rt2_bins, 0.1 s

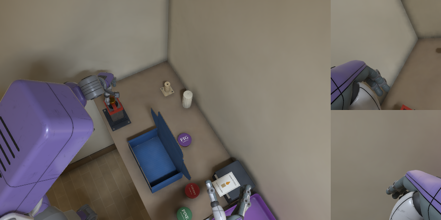R 451 -287 386, 73 68 9, 67 -68 -30, 96, tips 15 -12 123, 21 106 124, 4 106 125, -13 107 122. L 465 303 150, -1 0 -100, -75 -66 0, 74, tips 14 4 124, 24 -85 125, 6 -85 126, -10 -40 66. Base. Camera 196 -296 1177, 33 33 -89, 73 -68 1

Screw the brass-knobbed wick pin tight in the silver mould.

0 128 128 128 128 128 128 0 128 128 128 128 128 128 128 128 128 128 128 128 129 129 128 128 128 131 79 128 126 128 128 128 128 128 128 128 128 128 128 128 128 128
